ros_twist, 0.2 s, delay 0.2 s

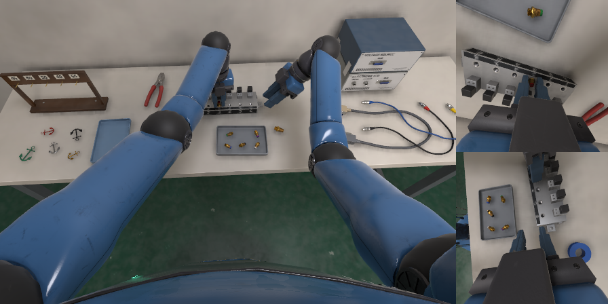R 654 -167 86, 0 57 -82, 100 -1 0, 30. L 686 -1 47, 0 0 -100, -13 99 0, 17. Camera 98 -4 705, 50 -3 -86, -5 -100 0

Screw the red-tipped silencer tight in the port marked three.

right_twist: {linear: {x: 0.000, y: 0.000, z: 0.000}, angular: {x: 0.00, y: 0.00, z: 0.00}}
right_gripper: {position: 0.030}
left_twist: {linear: {x: 0.000, y: 0.000, z: 0.002}, angular: {x: 0.00, y: 0.00, z: 1.94}}
left_gripper: {position: 0.017}
